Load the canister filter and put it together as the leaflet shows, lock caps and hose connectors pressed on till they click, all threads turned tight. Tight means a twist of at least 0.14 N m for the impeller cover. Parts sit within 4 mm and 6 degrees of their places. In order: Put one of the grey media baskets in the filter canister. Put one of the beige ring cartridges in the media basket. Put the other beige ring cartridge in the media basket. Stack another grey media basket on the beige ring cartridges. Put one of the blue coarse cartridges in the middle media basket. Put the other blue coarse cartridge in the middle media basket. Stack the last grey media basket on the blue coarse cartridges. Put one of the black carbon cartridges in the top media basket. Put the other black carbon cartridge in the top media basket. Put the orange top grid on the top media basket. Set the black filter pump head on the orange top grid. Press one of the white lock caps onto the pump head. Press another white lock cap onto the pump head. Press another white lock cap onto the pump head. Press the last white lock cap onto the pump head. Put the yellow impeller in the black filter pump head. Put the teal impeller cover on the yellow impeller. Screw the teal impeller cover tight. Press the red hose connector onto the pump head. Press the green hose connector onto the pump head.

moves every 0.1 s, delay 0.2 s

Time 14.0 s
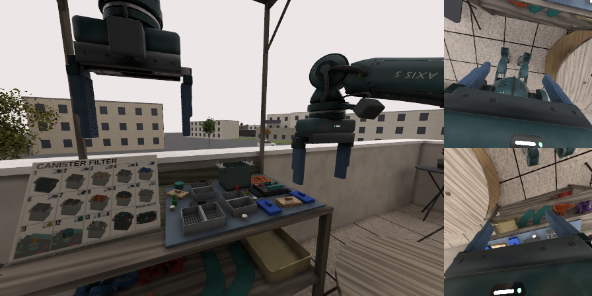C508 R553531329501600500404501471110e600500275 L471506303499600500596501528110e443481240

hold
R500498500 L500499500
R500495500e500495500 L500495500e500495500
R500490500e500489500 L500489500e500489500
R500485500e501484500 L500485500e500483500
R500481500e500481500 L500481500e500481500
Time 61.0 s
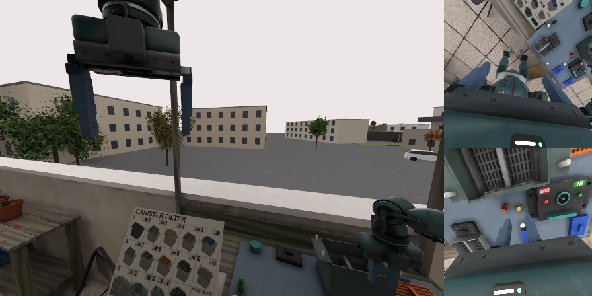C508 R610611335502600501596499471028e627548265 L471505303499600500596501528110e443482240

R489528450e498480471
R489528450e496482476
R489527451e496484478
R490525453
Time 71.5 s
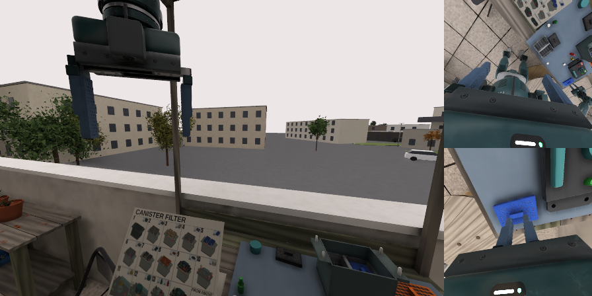C508 R656635278501600500530500595022e624535228 L471506303499600500596501528110e443481240

hold
R500507501500501500530
R500514500
R500516500
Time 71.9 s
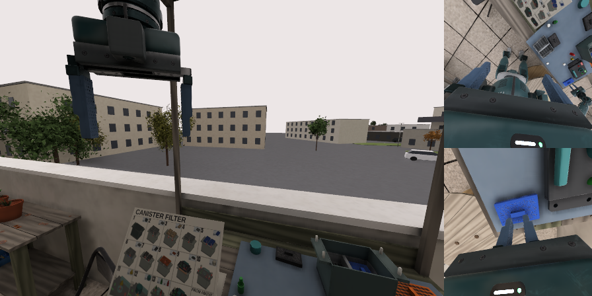C508 R656635278501600500529499596022e624535227 L471506303499600500596501528110e443481240

R500515500e503509504
R500514500e503509504
R500513500e503507506
R500509500e502505504
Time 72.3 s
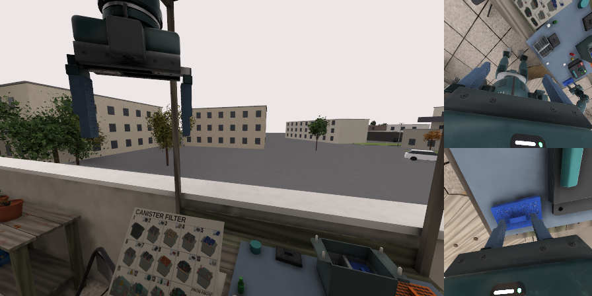C508 R656642278501600500530500595052e626538229 L471505303499600500596501528110e443481240

hold
hold
hold
R500500500500499500494
hold
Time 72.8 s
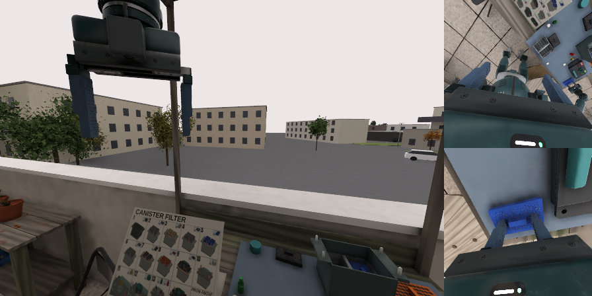C508 R656645278501600500530500595052e626541230 L471505303499600500596501528110e443481240

R500500500500500500494
hold
R500500500500500500494
hold
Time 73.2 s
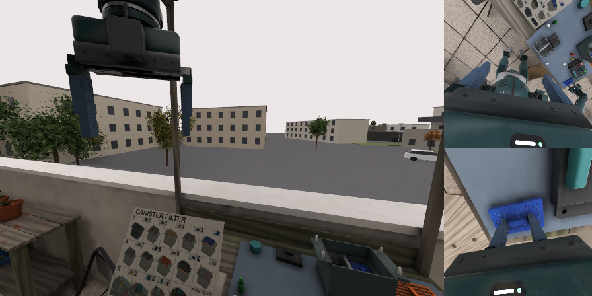C508 R656645278501600500529500596040e626541230 L471505303499600500596501528110e443481240

R500500500500500500494
hold
hold
hold
